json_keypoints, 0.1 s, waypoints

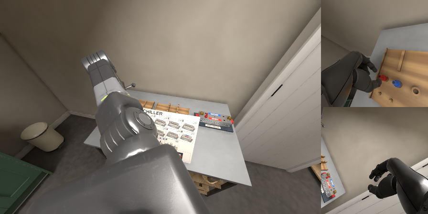R 479 -29 583, 39 55 -74, -9 82 56, 14, tips 15 32 124, 24 61 126, 6 62 125, -10 40 66, -21 39 60. L 5 846 97, 1 0 -100, 17 -99 0, 10, tips 16 -29 125, 16 -64 125, 6 -43 74, -10 -40 66, -21 -39 59. Base. Head 67 44. Camera 23 78 703, 28 66 -70, 92 -39 0
{"right": {"points": [432.2, -94.3, 672.4, 480.1, -42.7, 573.7, 477.0, -14.8, 592.6], "thumb": [15.3, 32.4, 124.4], "index": [24.2, 60.9, 125.8], "middle": [6.2, 61.5, 125.0], "ring": [-9.9, 40.5, 65.9], "little": [-21.0, 38.8, 59.8]}, "left": {"points": [4.0, 846.3, 216.5, 8.0, 831.2, 96.6, 2.9, 861.1, 96.5], "thumb": [15.6, -28.5, 124.8], "index": [15.6, -64.4, 125.5], "middle": [6.4, -43.1, 74.0], "ring": [-9.9, -40.0, 66.0], "little": [-21.5, -39.2, 59.4]}, "base": [0.0, 0.0, 0.000], "head": [1.172, 0.774]}

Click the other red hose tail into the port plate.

{"right": {"points": [432.7, -94.9, 671.6, 480.7, -43.4, 572.8, 477.5, -14.8, 592.3], "thumb": [15.4, 31.5, 123.9], "index": [24.7, 61.0, 124.9], "ring": [-10.0, 40.7, 66.1], "little": [-20.7, 38.8, 59.8]}, "left": {"points": [-1.9, 852.2, 199.5, 1.4, 837.1, 79.5, -3.5, 867.2, 79.5], "thumb": [15.6, -27.7, 124.8], "index": [15.9, -64.7, 125.5], "middle": [6.3, -43.0, 73.5], "ring": [-10.0, -40.2, 65.2], "little": [-21.1, -39.1, 59.0]}, "base": [0.3, -0.3, 0.000], "head": [1.163, 0.765]}
